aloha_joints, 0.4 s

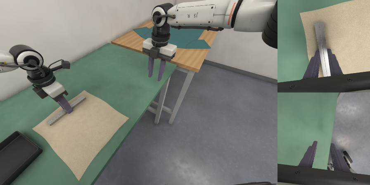R joints 108 16 -119 62 -63 78 -100, 582 -139 83, 0 0 -100, -66 -75 0, 40. L joints 106 49 -118 96 -81 73 2, 484 280 13, 0 0 -100, -66 -75 0, 23. Torso joints 285. Base. Camera 148 -9 452, 67 -8 -74, -11 -99 0
[1.843, 0.853, -2.068, 1.676, -1.416, 1.267, 0.032, 0.18, 1.889, 0.282, -2.084, 1.091, -1.098, 1.360, -1.746, 0.32, 0.285, 0.000, 0.000, 0.000]

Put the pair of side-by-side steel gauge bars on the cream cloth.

[1.840, 0.851, -2.067, 1.672, -1.413, 1.268, 0.029, 0.28, 1.889, 0.281, -2.084, 1.089, -1.097, 1.361, -1.747, 0.32, 0.285, 0.000, 0.000, 0.000]
